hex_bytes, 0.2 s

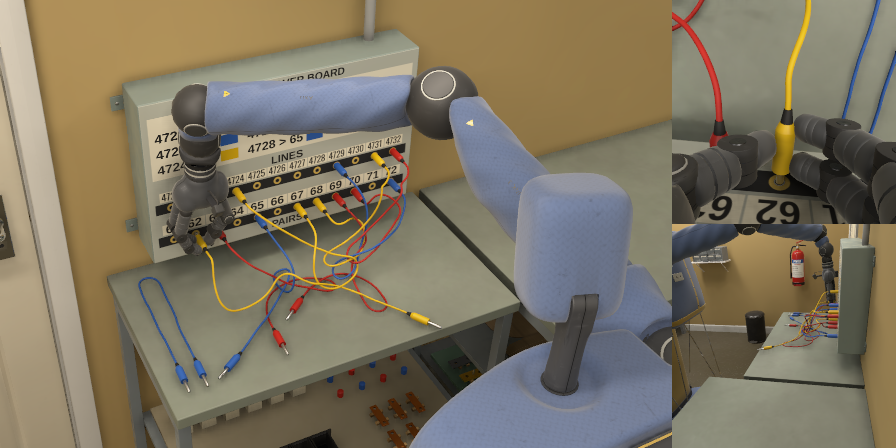R -235 1176 1510, -5 99 12, -87 1 -49, 9, tips 0 -16 176, 15 16 178, -15 15 178. Base. Camera 1312, 2 60 80, 100 -3 0

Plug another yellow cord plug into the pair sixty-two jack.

8377FB8147E47F977DEC98007A781680085281080084E80E800800800
